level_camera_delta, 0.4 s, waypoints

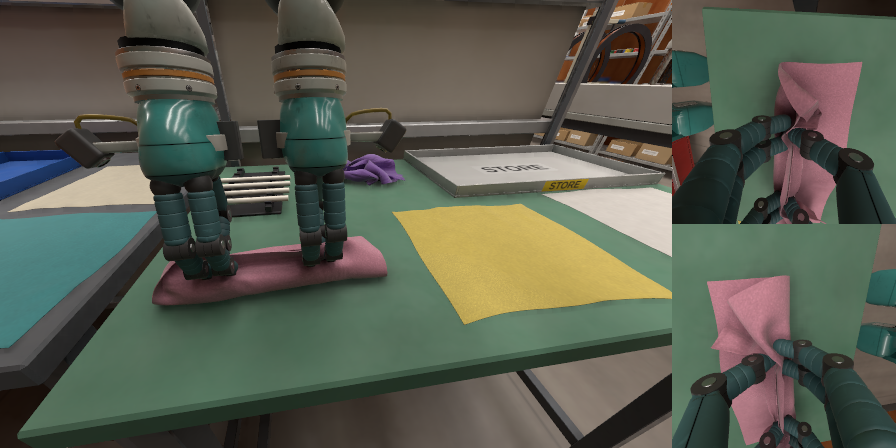R -17 161 204, 3 99 -17, 19 -17 -97, 0, tips 0 -15 144, 12 -2 143, -12 2 144. L -119 161 185, 4 98 -18, -20 18 96, 0, tips 0 12 144, 12 -1 144, -12 -1 143. Base. Head -9 31. Camera 200, 0 52 85, 100 0 0

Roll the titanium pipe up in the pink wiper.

R501497500499500500500t500509497i500495499m500499500 L499497499499500500500t500492497i500503500m500502500 B500500500
